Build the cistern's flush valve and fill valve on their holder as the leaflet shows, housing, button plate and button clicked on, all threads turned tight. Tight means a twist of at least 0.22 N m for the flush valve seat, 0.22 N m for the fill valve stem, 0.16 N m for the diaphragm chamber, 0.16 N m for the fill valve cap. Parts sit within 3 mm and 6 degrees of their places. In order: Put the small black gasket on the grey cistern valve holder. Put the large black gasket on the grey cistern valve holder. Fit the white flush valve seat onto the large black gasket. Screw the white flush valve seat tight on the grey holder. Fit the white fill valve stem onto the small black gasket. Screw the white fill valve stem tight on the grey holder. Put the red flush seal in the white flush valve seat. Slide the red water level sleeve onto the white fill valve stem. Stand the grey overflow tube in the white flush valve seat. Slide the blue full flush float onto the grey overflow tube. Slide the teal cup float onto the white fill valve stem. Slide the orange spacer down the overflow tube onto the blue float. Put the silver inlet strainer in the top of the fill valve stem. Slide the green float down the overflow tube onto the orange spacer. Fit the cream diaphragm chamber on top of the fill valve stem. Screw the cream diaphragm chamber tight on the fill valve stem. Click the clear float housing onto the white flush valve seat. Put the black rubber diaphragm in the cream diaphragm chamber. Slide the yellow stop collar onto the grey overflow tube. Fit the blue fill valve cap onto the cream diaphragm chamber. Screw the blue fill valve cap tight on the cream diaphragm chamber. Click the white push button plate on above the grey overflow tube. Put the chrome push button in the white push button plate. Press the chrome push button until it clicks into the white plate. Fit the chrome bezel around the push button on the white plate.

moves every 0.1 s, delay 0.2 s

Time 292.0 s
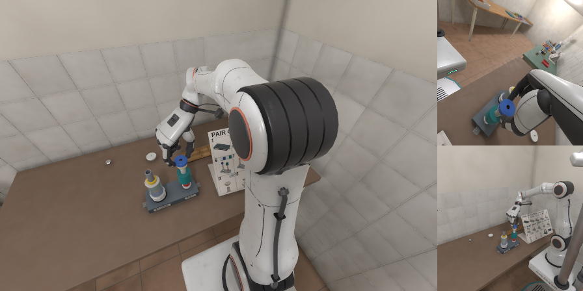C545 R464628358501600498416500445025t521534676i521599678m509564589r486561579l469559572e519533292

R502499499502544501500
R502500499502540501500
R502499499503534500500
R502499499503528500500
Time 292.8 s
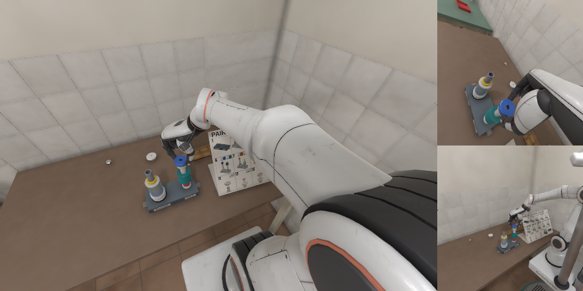C545 R465628358499600498415500552025t521535676i521599678m509564589r486561579l469559572e532533256

R501499499501520499500
R501499499501519499500t502508499
R501499499501519500500
R501499499500519500500
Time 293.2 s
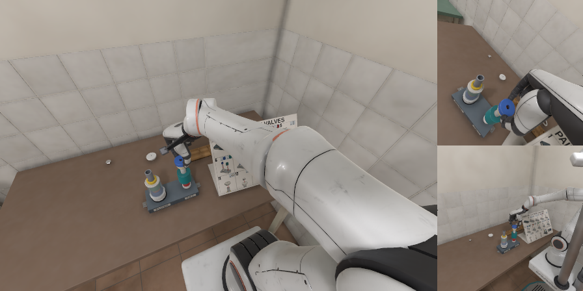C545 R465628358499600499436500577025t521535676i521599678m509564589r486561579l469559572e537535250

R501499499500519499500
R501499499500520499500
R501499499501521499500
R501499500501521499500
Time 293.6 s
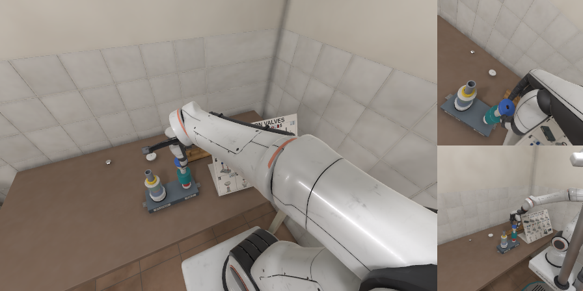C545 R465628358499600499460500592025t522535676i521600678m509564589r486561579l469559572e541536250

R500499500500521499500
R500499500500523499500
R501499500500530499500
R501499500500536499500
